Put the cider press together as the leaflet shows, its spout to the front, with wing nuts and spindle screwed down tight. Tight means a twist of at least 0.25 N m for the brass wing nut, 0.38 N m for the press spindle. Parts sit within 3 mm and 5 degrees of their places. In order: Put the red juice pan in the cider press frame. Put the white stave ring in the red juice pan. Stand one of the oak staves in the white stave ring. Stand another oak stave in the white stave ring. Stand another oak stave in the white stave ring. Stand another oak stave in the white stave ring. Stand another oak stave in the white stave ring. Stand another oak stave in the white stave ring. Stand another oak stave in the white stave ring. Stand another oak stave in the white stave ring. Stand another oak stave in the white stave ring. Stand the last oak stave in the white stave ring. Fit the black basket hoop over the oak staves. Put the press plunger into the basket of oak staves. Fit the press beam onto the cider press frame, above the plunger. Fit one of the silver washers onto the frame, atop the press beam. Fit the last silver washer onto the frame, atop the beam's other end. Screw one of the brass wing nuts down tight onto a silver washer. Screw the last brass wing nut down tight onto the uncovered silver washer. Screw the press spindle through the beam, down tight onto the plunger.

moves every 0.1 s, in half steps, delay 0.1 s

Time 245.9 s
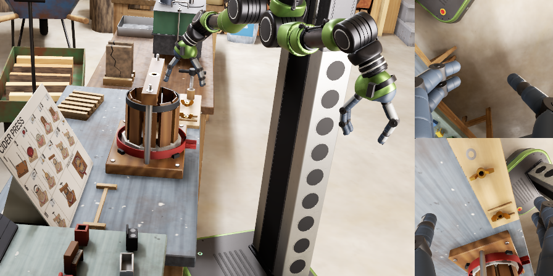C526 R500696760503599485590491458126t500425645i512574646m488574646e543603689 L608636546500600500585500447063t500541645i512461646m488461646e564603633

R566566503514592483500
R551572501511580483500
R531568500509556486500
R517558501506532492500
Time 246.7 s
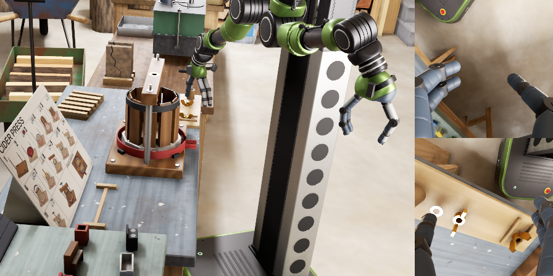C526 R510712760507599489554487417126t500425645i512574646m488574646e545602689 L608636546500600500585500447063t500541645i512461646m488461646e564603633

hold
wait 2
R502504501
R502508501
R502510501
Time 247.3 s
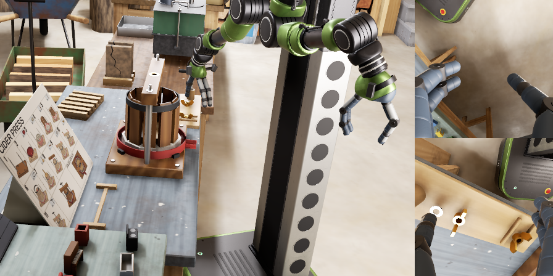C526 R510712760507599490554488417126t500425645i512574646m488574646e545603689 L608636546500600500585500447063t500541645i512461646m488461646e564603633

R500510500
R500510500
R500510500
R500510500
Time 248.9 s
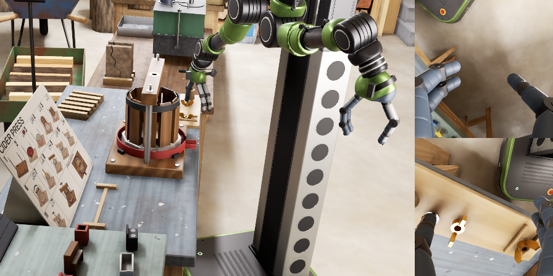C526 R510717760507599490554488417126t500425645i512574646m488574646e543603692 L608636546500600500585500447063t500541645i512461646m488461646e564603633

hold
R507500495t500501501
R512502492
R517502489t500501501
R520502488
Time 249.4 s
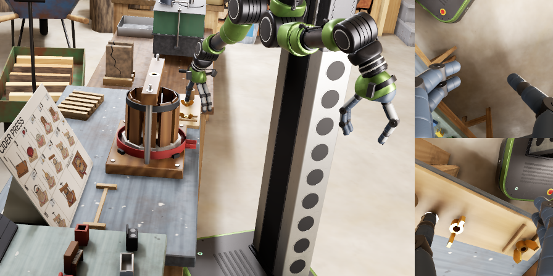C526 R511717760507599490554488417126t500424645i512574646m488574646e543603691 L608636546500600500585500447063t500541645i512461646m488461646e564603633

R520502488
R520502488t500502501
R520502488
R522502487t500503501
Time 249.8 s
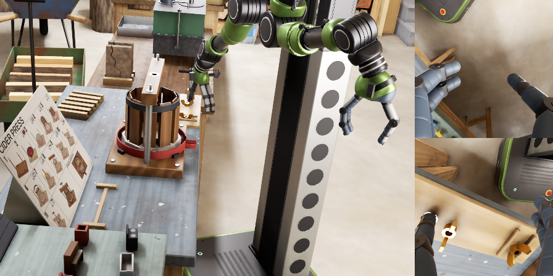C526 R514717758507599490554488417126t500424645i512574646m488574646e543603689 L608636546500600500585500447063t500541645i512461646m488461646e564603633

R522502487
R520502488
R520502488
R520502488
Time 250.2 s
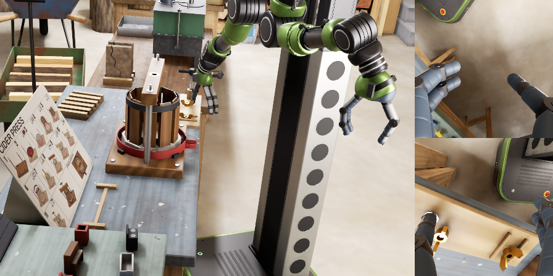C526 R517717755507599490554488417126t500425646i512574646m488574646e542602685 L608636546500600500585500447063t500541645i512461646m488461646e564603633

R520502488
R520502488
hold
R508500496
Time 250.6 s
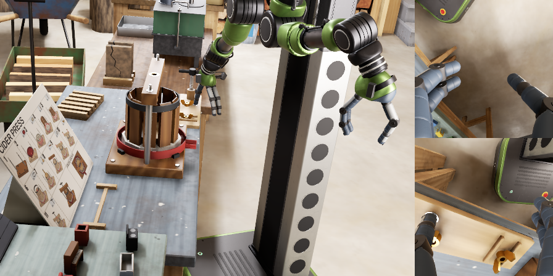C526 R521717753507599490554488417126t500425646i512574646m488574646e541601683 L608636546500600500585500447063t500541645i512461646m488461646e564603633

R504496498t500503500
R503490500
R503482500
R502474501t500499500
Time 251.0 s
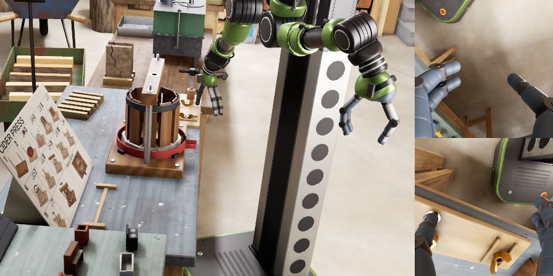C526 R521716753507599490554488417126t500428646i512574646m488574646e541601681 L608636546500600500585500447063t500541645i512461646m488461646e564603633

R502470501t500497500
R502470501
R500478500
hold
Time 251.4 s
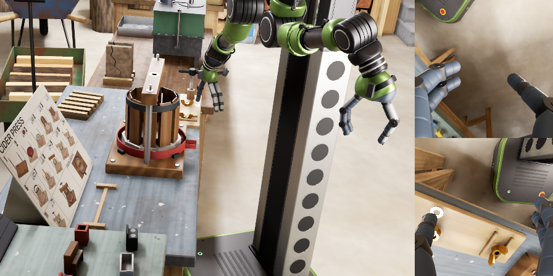C526 R521712753507599490554488417126t500425646i512574646m488574646e541600679 L608636546500600500585500447063t500541645i512461646m488461646e564603633

hold
hold
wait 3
R499500502
hold
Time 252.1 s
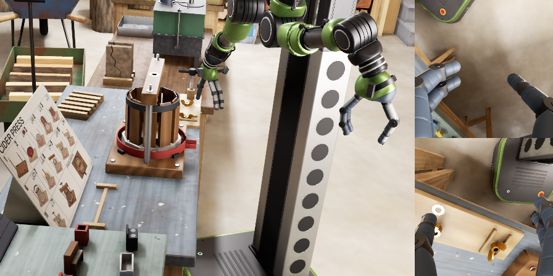C526 R521711753507599490554488417126t500425646i512574646m488574646e541599678 L608636546500600500585500447063t500541645i512461646m488461646e564603633

hold
hold
R497492503502488501500t500504500i500495500m500495500
R494484508502472501500t500512500i500487500m500487500
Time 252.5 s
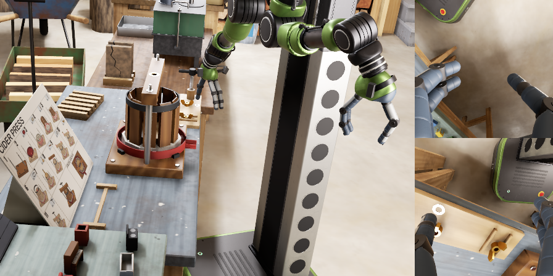C526 R521711753507599490554488417126t500425646i512574646m488574646e541599678 L608636546500600500585500447063t500541645i512461646m488461646e564603633

R488474514503446503500i500488500m500488500
R483470517503420503500t500510500i500489500m500489500
R475478521503392503500t500510500i500488500m500488500
R470490520502374504500t500511500i500488500m500488500
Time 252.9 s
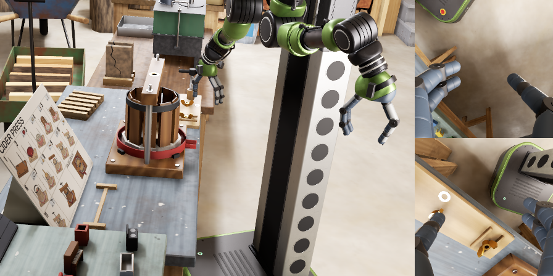C526 R519706755510599495583489445100t500440646i512557647m488557647e539600679 L608636546500600500585500447063t500541645i512461646m488461646e564603633

R470500520502362504500t500510500i500488500m500488500
R473508519500358506500t500510499i500488495m500488495
R479512519498356506500t500510497i500488491m500488491
R483514520494356508500t500511493i500486485m500487485
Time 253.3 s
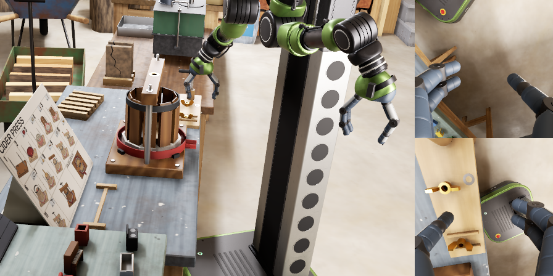C526 R515707758509600503599490511074t500451646i512542644m488542644e538602686 L608636546500600500585500447063t500541645i512461646m488461646e564603633

R489518522491358508500t500513486i500489488m500489488
R491522526491362508500t500512487i500490493m500489493
R493532536490374505500t500511491i500490498m500490498
R492540543490392502500t500511496i500489500m500489500
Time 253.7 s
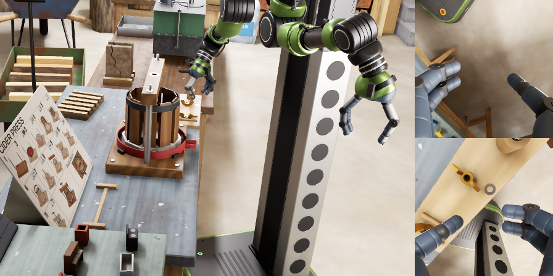C526 R512711763501600504554496584041t500468631i512526631m488526631e535606705 L608636546500600500585500447063t500541645i512461646m488461646e564603633

R495546537492424501500t500509499i500495500m500495500
R497544526493456499500t500506499i500495499m500495499
R500532513496480499500t500506500i500497500
R500516506t500502499i500498499
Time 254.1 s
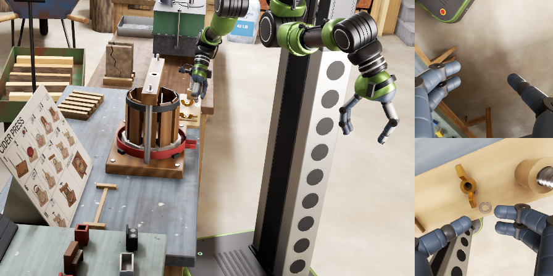C526 R511718768500600500523500597024t500478630i512519631m488519630e531606721 L608636546500600500585500447063t500541645i512461646m488461646e564603633

Rt500506497i500495498m500495498
Rt500502499i500498500m500499500
Rt500505498i500497499m500497499
Rt500499502i500502501m500502501
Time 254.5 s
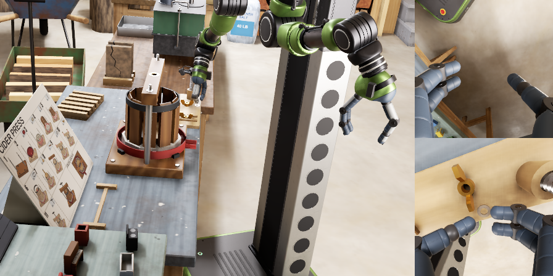C526 R511719768501600500522500597016t500483628i512516630m488516629e531606723 L608636546500600500585500447063t500541645i512461646m488461646e564603633

R499502502
R499508502m500502501
R499514502
R499520502
R499520502
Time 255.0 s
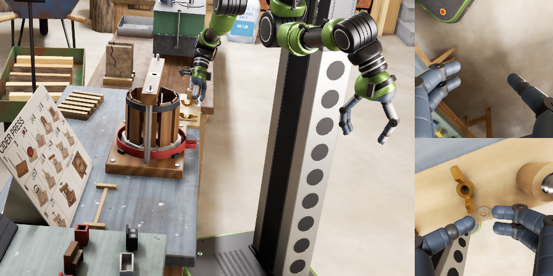C526 R511720768501600500523500597020t500481630i512518630m488518630e530605725 L608636546500600500585500447063t500541645i512461646m488461646e564603633

R500518500
R500512500
hold
hold
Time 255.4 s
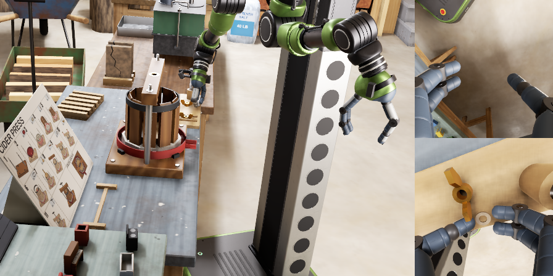C526 R511723768501600500522500597020t500481629i512518630m488518630e530605728 L608636546500600500585500447063t500541645i512461646m488461646e564603633

hold
hold
Rt500504500i500495500m500495500
hold
Rt500504501i500495500m500495500
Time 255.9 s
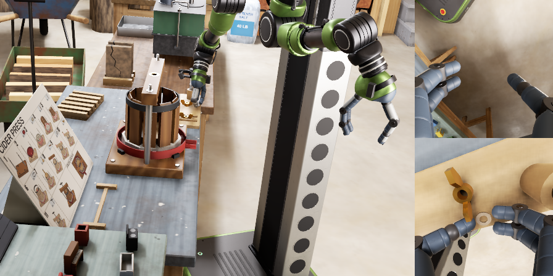C526 R511723768500600500522500597016t500483629i512516631m488516630e530605728 L608636546500600500585500447063t500541645i512461646m488461646e564603633

Rt500504501i500495500m500495500
Rt500504501i500495500m500495500
Rt500504501i500495500m500495500
Rt500504501i500495500m500495500
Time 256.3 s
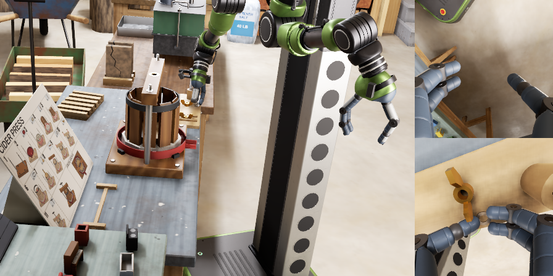C526 R511723768500600500522500597006t500487629i512511631m488511631e530605728 L608636546500600500585500447063t500541645i512461646m488461646e564603633

Rt500501499i500499499m500499499
Rt500503498i500498498m500498498
Rt500503497i500498497
R502498501t500503498
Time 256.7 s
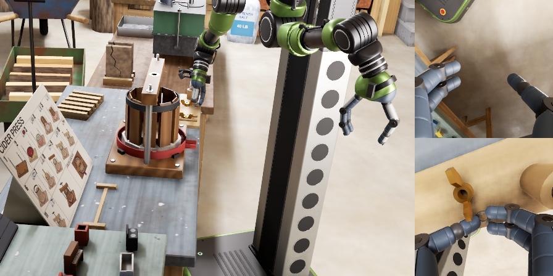C526 R511723768500600500522500597006t500487629i512510631m488510631e530605728 L608636546500600500585500447063t500541645i512461646m488461646e564603633

R502490501
R501480498
R501472496500498500500
R499460489502490501500
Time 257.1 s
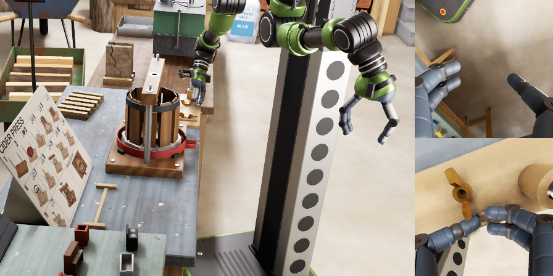C526 R511722768501600500523500597006t500487629i512510630m488510631e530605726 L608636546500600500585500447063t500541645i512461646m488461646e564603633

R497448479502478501500
R490442468502460501500
R482444459500444500500
R471448457500424500500
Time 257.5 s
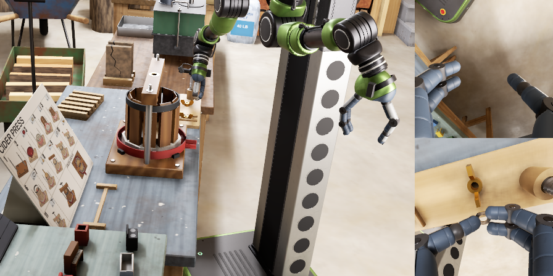C526 R510713765500600501508499600006t500487629i512510630m488510631e533606715 L608636546500600500585500447063t500541645i512461646m488461646e564603633

R461450456498406499500
R454452458498392499500
R448454459500384500500
R445456459500380500500
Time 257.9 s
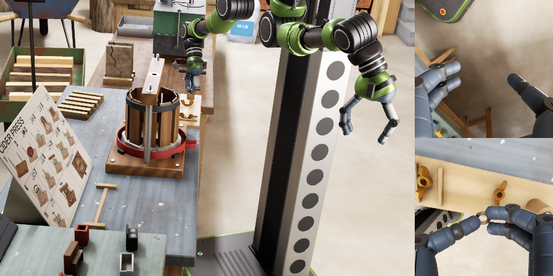C526 R504706759500600501464499593006t500487629i512510630m488510631e535606710 L608636546500600500585500447063t500541645i512461646m488461646e564603633

R444456461500378500500
R444454461502378501500
R443452459500378503500
R441446458500380503500
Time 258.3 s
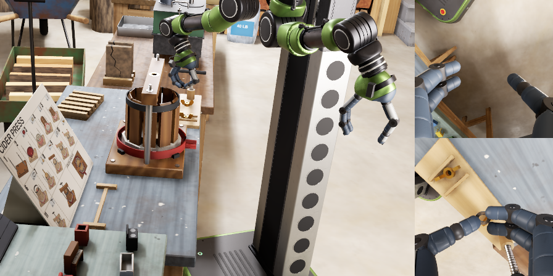C526 R494697751499600501409498541006t500487629i512510630m488510631e540606708 L608636546500600500585500447063t500541645i512461646m488461646e564603633

R440440460500382500500
R440434457498386499500
R437428454498390499500
R439420448500394497500
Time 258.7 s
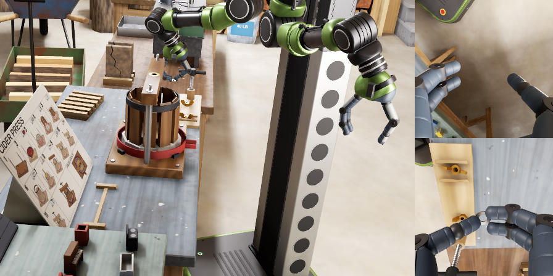C526 R485689745498600500402498483006t500487629i512510630m488510631e543606708 L608636546500600500585500447063t500541645i512461646m488461646e564603633

R441414445500398497500
R448406441498400496500
R454400437498404496500
R465398433500408497500
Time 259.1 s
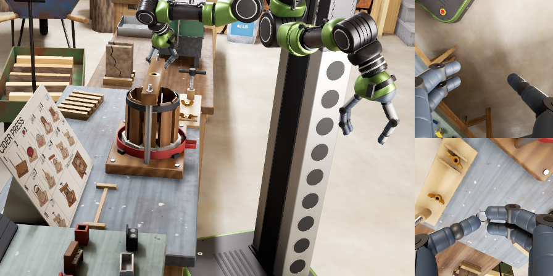C526 R474673735501600499433500425006t500487629i512510630m488510631e547605711 L608636546500600500585500447063t500541645i512461646m488461646e564603633

R476402432500414497500
R489408433501418498500
R498416431500420500500i500498500m500497498
R508424426499418502500
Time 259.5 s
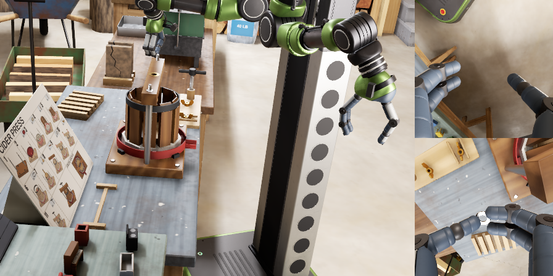C526 R470657724502600501477501403006t500487629i512510630m488510631e551605715 L608636546500600500585500447063t500541645i512461646m488461646e564603633

R517434418497412503500
R522452419497410503500
R523480423496416502500
R519506440497432500500
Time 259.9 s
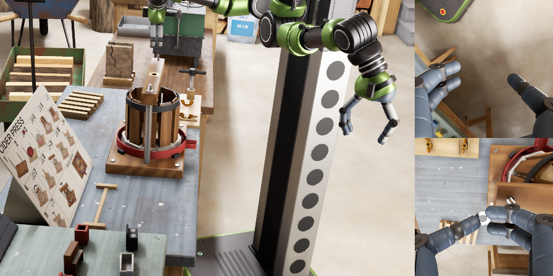C526 R472647711501600501526501404006t500487629i512510631m488510631e558603722 L608636546500600500585500447063t500541645i512461646m488461646e564603633

R512524461497456500500
R505526478497476500500
hold
hold
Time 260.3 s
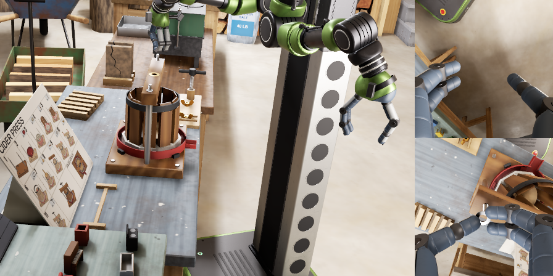C526 R474649705501600501549500413006t500487629i512510631m488510631e560602725 L608636546500600500585500447063t500541645i512461646m488461646e564603633

hold
hold
R503502500504500498500
R503504500505500497500
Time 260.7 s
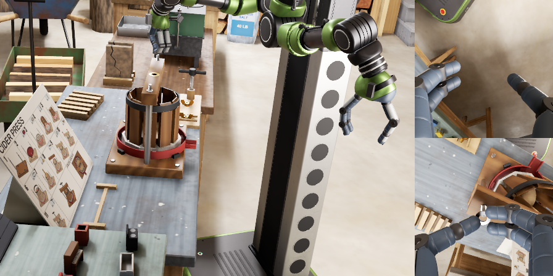C526 R474650704501600500550500414006t500487629i512510631m488510631e560601725 L608636546500600500585500447063t500541645i512461646m488461646e564603633

R503506500505500497500
R500508500
R502508501
R502508501501500498500
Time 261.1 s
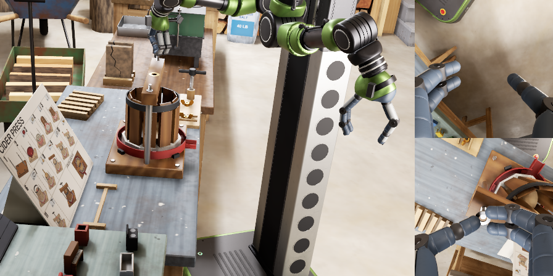C526 R474652704502600503550501414006t500487629i512510631m488510631e559602725 L608636546500600500585500447063t500541645i512461646m488461646e564603633

R503506500
hold
R500502500
hold
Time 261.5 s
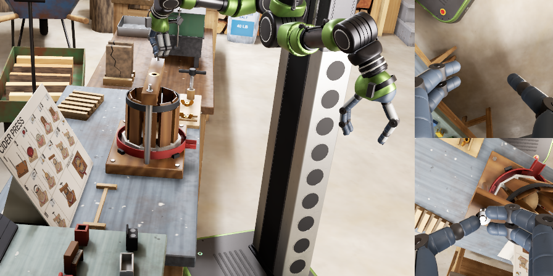C526 R475653704503600503550501414006t500487629i512510631m488510631e559602725 L608636546500600500585500447063t500541645i512461646m488461646e564603633

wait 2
R502502501
R502504501
R502508501
R500510500
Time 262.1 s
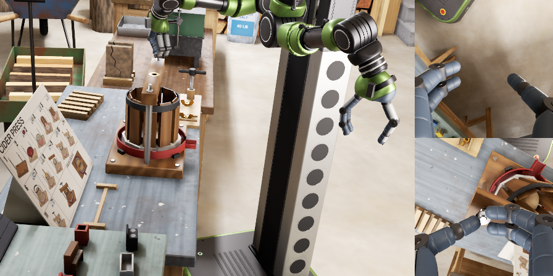C526 R475653704503600503550501414006t500487629i512510631m488510631e559602725 L608636546500600500585500447063t500541645i512461646m488461646e564603633

R500512500
R500512500
R503512500
R503512500
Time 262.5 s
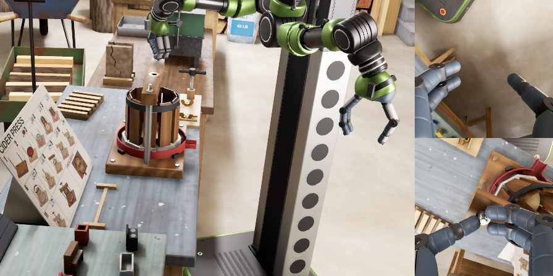C526 R474655704503600503550501414006t500487629i512510631m488510630e559602725 L608636546500600500585500447063t500541645i512461646m488461646e564603633

R503510500
hold
hold
hold
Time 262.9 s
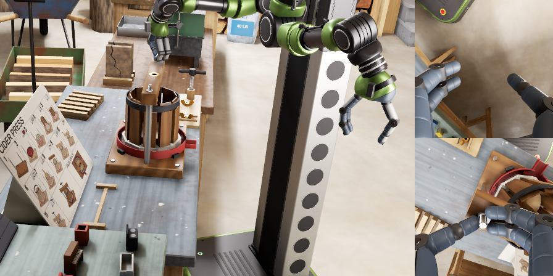C526 R475656704503600503550501414006t500487629i512510631m488510630e559602725 L608636546500600500585500447063t500541645i512461646m488461646e564603633

Rt500502499i500498499m500499499
R500498500t500501500i500499500m500499500
R500492500t500499500i500501500m500501500
R500484500t500498500i500503500m500503500
R502470501t500496500i500504500m500504500
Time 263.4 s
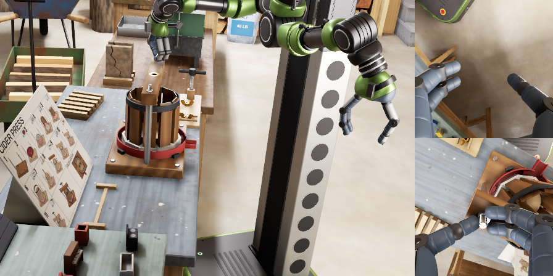C526 R475656704503600503550501414007t500486629i512510631m488511630e559602725 L608636546500600500585500447063t500541645i512461646m488461646e564603633

R500456506500504500500t500496500i500505500m500505500
R496452520501518498500t500496500i500506500m500505500
R491458542503538497500t500498500m500504500
R484484565502562494500
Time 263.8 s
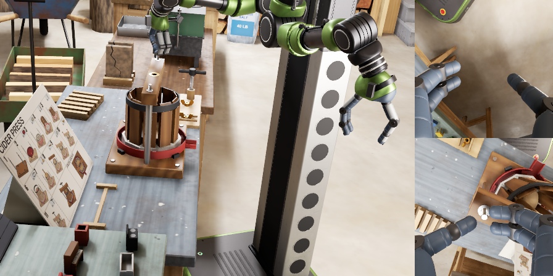C526 R474650705503600503548501412016t500482629i512515631m488515630e559602724 L608636546500600500585500447063t500541645i512461646m488461646e564603633

R482510584502580494500
R484540591502586494500
R488560592501588496500
R498576590500588497500
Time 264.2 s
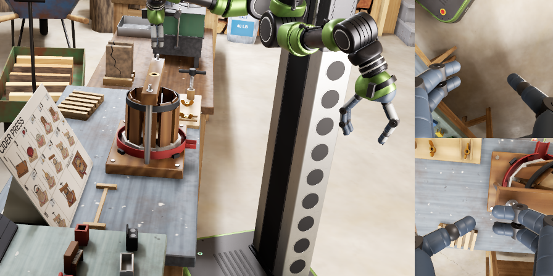C526 R471651719508600501504501400019t500481629i512518631m488518630e551604715 L608636546500600500585500447063t500541645i512461646m488461646e564603633

R506586589499590502500
R519590586499594504500
R530590583499596507500
R539586578499600510500
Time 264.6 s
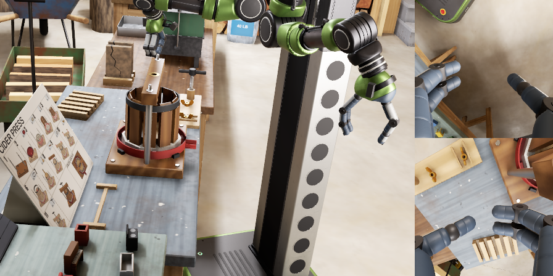C526 R472663731507600496460499408019t500481629i512518631m488518630e547605712 L608636546500600500585500447063t500541645i512461646m488461646e564603633

R544582571501604511500
R549578563502608510500
R552574557504610508500
R554570551505612507500
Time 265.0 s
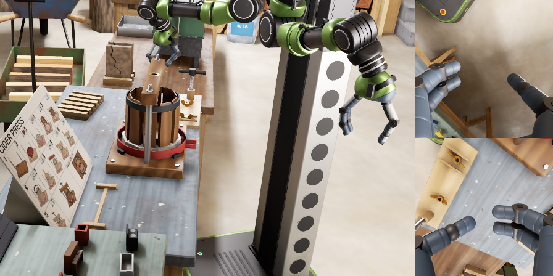C526 R478678743498600494416495446019t500481629i512518631m488518630e544606709 L608636546500600500585500447063t500541645i512461646m488461646e564603633

R553566545505616507500
R552560541505620504500
R549554538504622501500
R546548536503626497500
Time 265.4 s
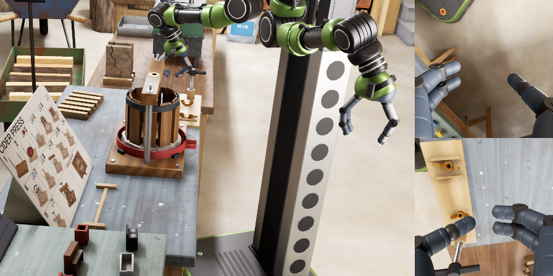C526 R486689751492600500401492508019t500481629i512518631m488518630e542606707 L608636546500600500585500447063t500541645i512461646m488461646e564603633

R544544535500626494500
R543540533495628493500
R541540532494628495500
R538544532493622496500
